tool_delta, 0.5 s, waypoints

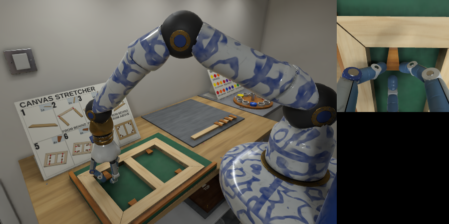R -210 491 539, -1 100 -1, 97 1 23, 21, tips 0 -21 147, 17 11 147, -12 7 145. Base. Camera 1325, -1 42 91, 100 2 0

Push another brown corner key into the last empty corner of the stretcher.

R504497501500500500485t500504499i496496498m500500500 B501499500
